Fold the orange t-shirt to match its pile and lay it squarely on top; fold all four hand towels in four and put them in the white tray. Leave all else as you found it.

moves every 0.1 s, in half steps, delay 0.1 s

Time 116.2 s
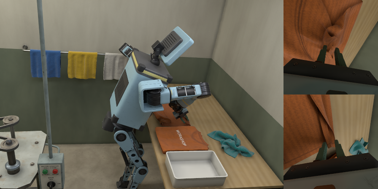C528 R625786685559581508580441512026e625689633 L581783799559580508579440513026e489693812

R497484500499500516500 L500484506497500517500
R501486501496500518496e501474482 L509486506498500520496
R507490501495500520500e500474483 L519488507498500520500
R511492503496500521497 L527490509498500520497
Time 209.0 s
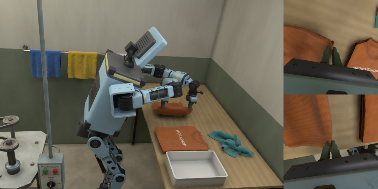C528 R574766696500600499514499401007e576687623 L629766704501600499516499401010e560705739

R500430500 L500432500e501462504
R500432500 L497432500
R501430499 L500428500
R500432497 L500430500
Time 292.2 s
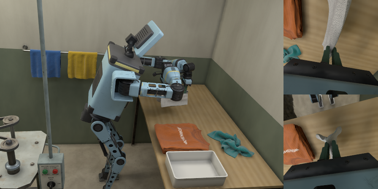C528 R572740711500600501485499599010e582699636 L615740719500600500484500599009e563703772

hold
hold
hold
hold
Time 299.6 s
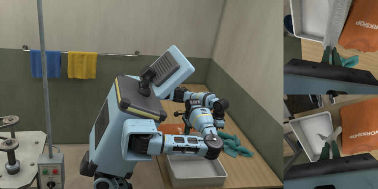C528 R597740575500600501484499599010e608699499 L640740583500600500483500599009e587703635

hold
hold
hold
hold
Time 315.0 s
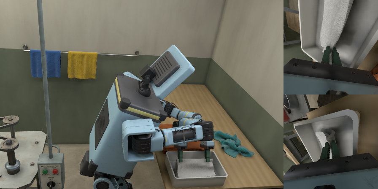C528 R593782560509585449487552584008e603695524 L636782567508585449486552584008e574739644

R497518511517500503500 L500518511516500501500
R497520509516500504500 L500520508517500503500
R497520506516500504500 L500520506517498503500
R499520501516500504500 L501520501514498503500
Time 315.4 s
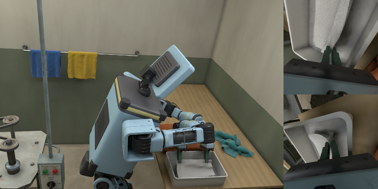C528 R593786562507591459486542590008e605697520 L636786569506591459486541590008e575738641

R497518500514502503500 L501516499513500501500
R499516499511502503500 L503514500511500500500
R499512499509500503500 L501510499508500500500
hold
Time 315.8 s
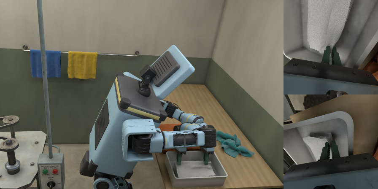C528 R593789562506594467486533593008e606699515 L636789569506594467485534593008e577737638

hold
R499502499
hold
R497502497500500500510 L503502500500500500510
R497502497500500500506 L503502500500500500506
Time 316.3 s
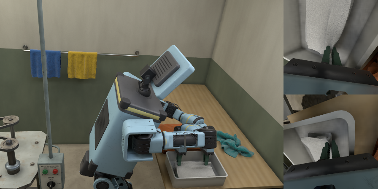C528 R593790562506595469485532594009e606699515 L636790569505595468485533593009e577737638

R500500497500500500508 L500500500500500500507
L499498499
hold
hold
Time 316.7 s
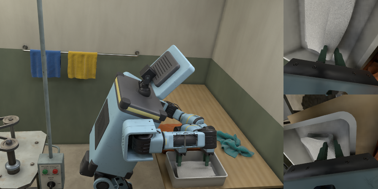C528 R593790562506595469485532594024e606699515 L636790569505595468485532593024e577737638

hold
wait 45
R500498500500500500504 L500498500500500500504
hold
R500494500 L500494500
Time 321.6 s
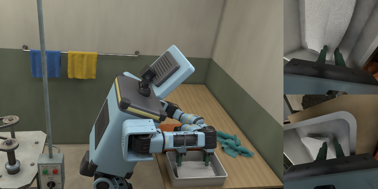C528 R593789562506595469485532594029e606699515 L636789569505595468485532593028e577737638

R499486504 L499486504
R499478507e499482507 L500478508
R497472511 L499472513
R499466513 L497464514500500500503
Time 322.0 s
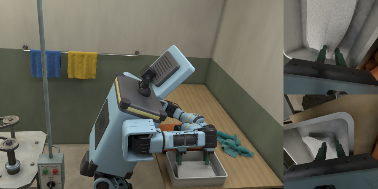C528 R593786563506595469485532594028e606695516 L636786570505595468485532593028e577735640

R499458513504500501500 L497456514504500501500
R499450513507500501506 L497452511509500503503e514468508
R500442506511500503500 L499444507513500501500e518458498
R500436500517500503506 L499436501517500503506e522452485
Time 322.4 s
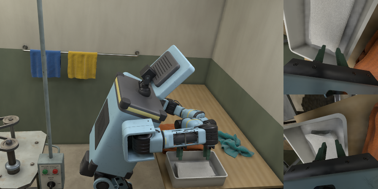C528 R592776566505596472485528595034e606689512 L636776573505596472485529595034e580729642

R500432492521500504500 L500430492521500504500
R500436483526500505504 L501436484526500505504
R504442479526500505500 L505444480527500504500
R504456479521500504500e494478428 L504456479524500504500
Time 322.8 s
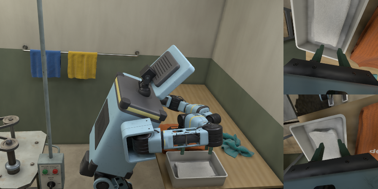C528 R593762564503599489484511598044e606682496 L636762570502599488484513598044e585717632

R501476487514500503500 L501476487514500503500
R500492497
hold
hold
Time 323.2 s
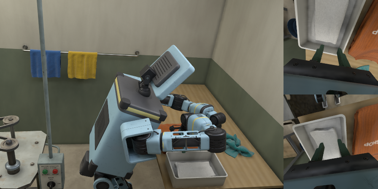C528 R593757561501600498484502599044e606681490 L636757568500600496484504599044e587714627

hold
hold
hold
L501500499
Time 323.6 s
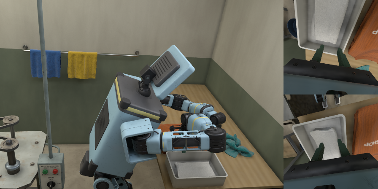C528 R593757561501600498484502599044e606681490 L636757568501600496484504599044e587714627

hold
hold
hold
R504498496500496500500 L499496507501506499500
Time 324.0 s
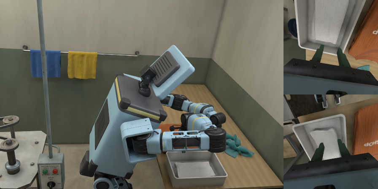C528 R593757561501600498484502599044e606681490 L636757568501600496484504599044e587714627

R507494490500488500500 L497494514501512499500
R510492487501482499500 L496492521501516499500
R512490484501478499500 L495490526500522497500
R515488481503474497500 L494488533500526497500
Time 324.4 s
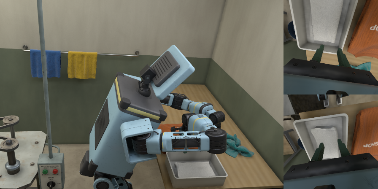C528 R595756559502600499472502596044e605680486 L636755572502600497496503600044e586714632

R517486480503470497500 L494486535500530497503
R519484480503468497500 L494486535501532496500
R519484480503468497503 L494486535501534496500
R518486481503466497500 L494486535501534496500
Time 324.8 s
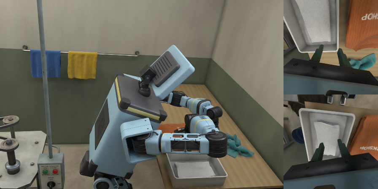C528 R599752554504600502451501587044e604680479 L634752580504600496520503598047e585713640

R518486484503466497500 L492484534501532496500
R520484488503466497500e491490475 L491484530501532499500
R518484490503468500500 L493486527501534499500
R518486493501468499500 L495486526501534496500
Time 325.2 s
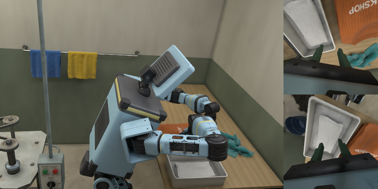C528 R603749551505600505430500572047e602679473 L633749586506600496544501590047e583711647

R518486495501468496500 L493486524503532494500
R521484498500468492500 L490484521506530491500e493484527
R524484498496470487500 L490484521510528490503
R525486500494472483500 L488486519511528488500
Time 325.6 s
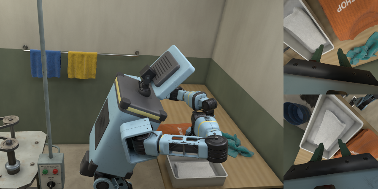C528 R607746550510599506415505553047e601678471 L631746591511599498563495577050e582709653

R527486504493474482500 L485486519512528487500
R528486502493474482500 L479486519514526486500
R530484501493474482500 L475486517512526484500
R530484501493474482500 L475486515512528484500
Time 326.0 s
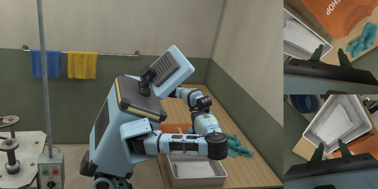C528 R614743551522598504408519535047e601675473 L627743595522597504576480562050e580706659

R530484504493474482500e497484506 L473484513514528486500
R528484505493472482500e496482504 L475484512514526486500
R527484504494472480503e494482500 L475486512512526487500
R526486502494474480500e494484503 L479484510512526487500
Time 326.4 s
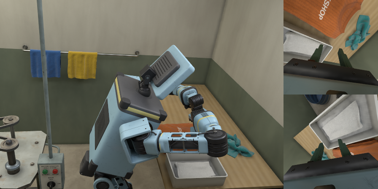C528 R620739551535594505407534514050e600671473 L621739598534594507584466542050e577703664

R523486502493474482500e497494500 L480486509514526486500
R523480505491474480500e497490497 L487480504512528484500
R520484502493474482500 L490484502512526484500
R517484503495480479500 L496486501512520481500
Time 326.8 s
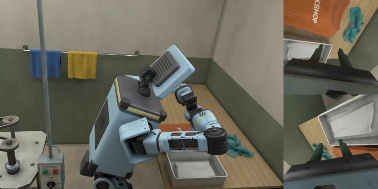C528 R625736552546588507412547493050e599670473 L618736599546588508586453521050e575701667

R516476504499486472500 L503478500509514476500
R514480503502494469500 L504480501508508472500
R514480503505498466500 L506480503506502467500
R513478504505500466500 L509478503505500466500e497490503
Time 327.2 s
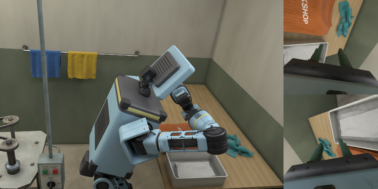C528 R628731552565576511425565488050e599668473 L619731599564576510575435512050e574700669

R513476504506500467500 L510476501505500466500e499490501
R513474504508502466500 L508474500505500466500e500494500
R511476503506502465500 L508478500505500466500e501498499
R509474506506500465500 L511476500505502466500
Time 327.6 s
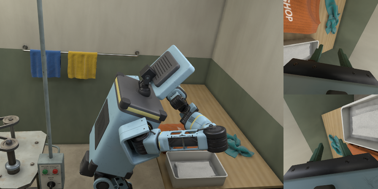C528 R631726553582556513445583492050e599668475 L621726600582556513556417509050e574698669

R509476506505500466500e506496523 L510476501505500466500
R507474504506500467500 L510474501505500466500
R506474503506500467500 L511474500504502467500
R503476503505502472500 L511476500504500470500
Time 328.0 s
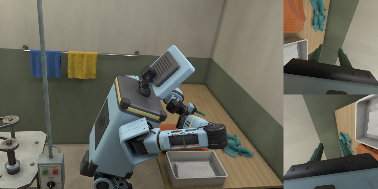C528 R632720554593533515467594496050e600668479 L623720600593534514533406505050e575698668

R503480503505502474500 L511480500504500476500
R503484503504500479500 L511484500502500480500
R501490501503500486500 L508488500501500484500
R499494501501500493500 L503494500503500491500
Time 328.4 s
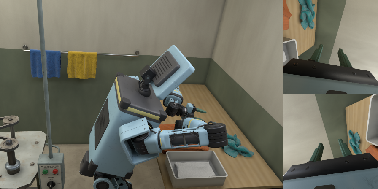C528 R633717554597518515482598498050e601669483 L625716600597518515518402503050e575698668

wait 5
L501500501
hold
hold
hold
B500501500
B500503501
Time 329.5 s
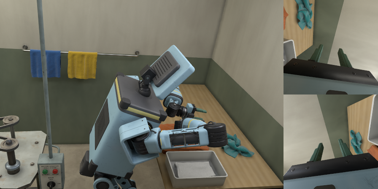C528 R632716555597517515483599498050e602669483 L626716600597517515517401502050e575698668

B500506503
B500509504
B501512506
B501515507
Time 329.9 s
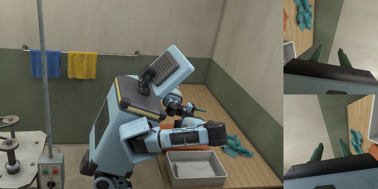C528 R632716559597517516483599498050e602669488 L625716604597517516517401502050e573698672

B500518508
B500520509
B501523511
B501526512
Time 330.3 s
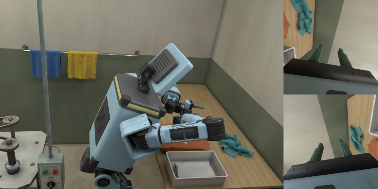C528 R631716570597517518483599498050e603669499 L622716615597517519517401503050e569698683

B501528513
L500502503 B500530514
B500532515
B501533515
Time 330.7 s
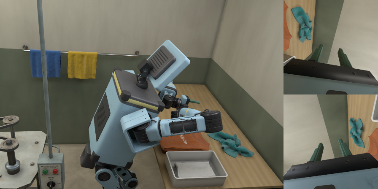C528 R629716587596517522483598497050e603669516 L619716632596517523517402504050e562698698

B501535516
B501537517
B501538517
B501538518
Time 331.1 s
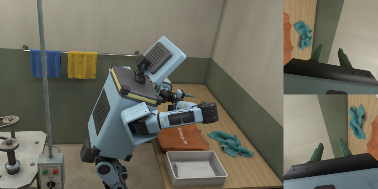C528 R625716609595517527483598496050e603669537 L613716653595517527517402504050e553698717

B500539518
B500540518
B501540518
B501539519
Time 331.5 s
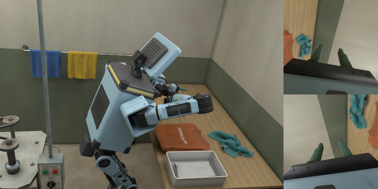C528 R619716632593517532483599495050e602669560 L605716676593517532516401505050e541698736

B501539519
B501539518
B501538517
B501537517
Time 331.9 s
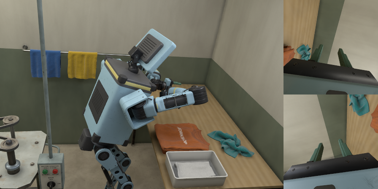C528 R613716656591517537484599494050e599669582 L596716698591517537516401506050e529698754

B500536517
B500534516
B501533515
B501531514
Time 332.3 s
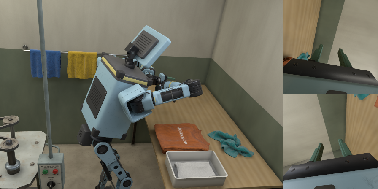C528 R605716676589517542484599494050e596669601 L586716718589517542516401507050e517698770

B501529513
B501526512
B501524511
B500521510
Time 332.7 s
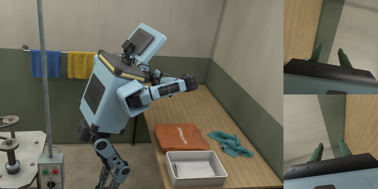C528 R599716692588517545484599493050e592669616 L578716733587517545515401508050e508698782

B500519509
B500516507
B501513506
B501510505
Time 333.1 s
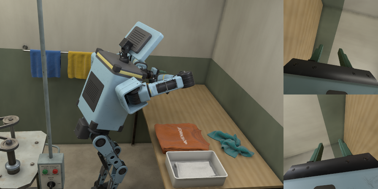C528 R595716702586517547485599493050e590669625 L573716743586517548515401508050e502698789

B500507503
R501500499 B500504502
B500502502
B500502506
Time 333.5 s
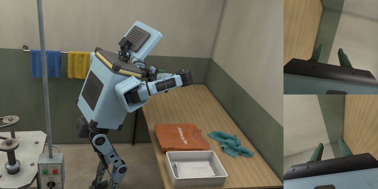C528 R593716706586517548485599492050e589669628 L571716746586517548515401508050e500698792

B499505514
B498508523
B498511531
B498514538
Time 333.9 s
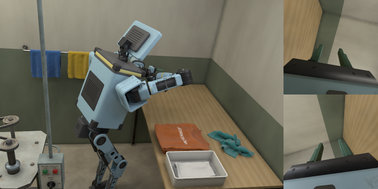C528 R590716713583517552485599492050e589669638 L565716752583517553515401509050e490698795

B497516546
B496518553
B496520559
B495522565
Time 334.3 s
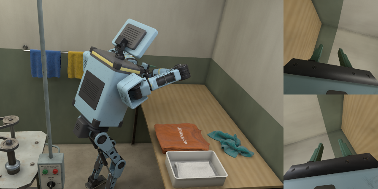C528 R576716735575517564486598490050e587669662 L547716771575517564513402511050e464698802

B495524570
B495526574
B494527577
B493527580
